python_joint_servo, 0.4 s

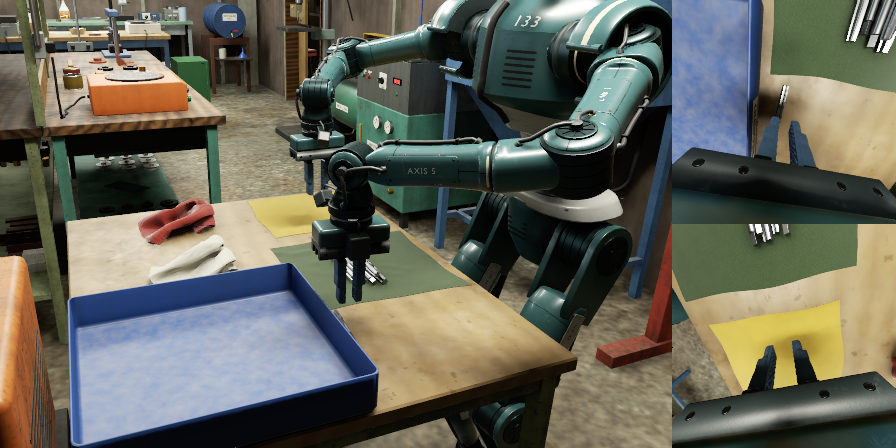R joints 67 56 -83 114 73 -84 -33, 398 -235 91, -1 0 -100, 100 1 -1, 24. L joints 68 36 -82 83 73 -83 -49, 512 188 62, 0 0 -100, -99 10 0, 15. Torso joints 435. Base. Camera 873 958 518, -37 -85 -37, -92 40 2
right.servo_j([1.161, 0.979, -1.446, 1.986, 1.281, -1.473, -0.572])
right.gripper.move(0.024)
left.servo_j([1.186, 0.620, -1.433, 1.448, 1.271, -1.443, -0.847])
left.gripper.move(0.015)
torso.move(0.435)
base.move(0.000, 0.000, 0.000)

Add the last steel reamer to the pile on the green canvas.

left.servo_j([1.152, 0.608, -1.441, 1.364, 1.252, -1.394, -0.915])
